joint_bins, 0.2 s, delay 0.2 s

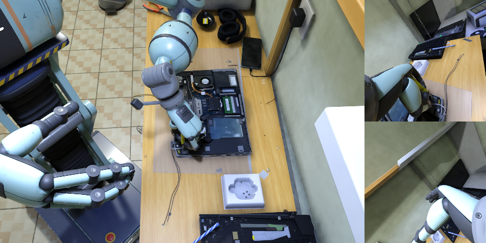R joints 63 36 -30 126 -118 72 -74, 505 -37 492, 7 94 -32, 99 -10 -8, 96, tips 15 -12 123, 21 106 124, 4 106 125, -13 107 122. L joints 32 56 -55 133 23 -81 66, 439 212 75, -1 0 -100, -100 0 1, 1, tips 18 -34 106, 19 -55 107, 7 -44 63, -10 -43 56. Torso joints 487. Camera 707 -103 814, -36 41 -84, 74 67 1

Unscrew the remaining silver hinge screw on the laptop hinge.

128 128 128 128 128 128 128 255 128 128 128 128 128 128 128 128 128 128 128 128 123 113 132 125 112 96 161 0 128 128 128 128 128 128 128 128 128 128 128 128 128
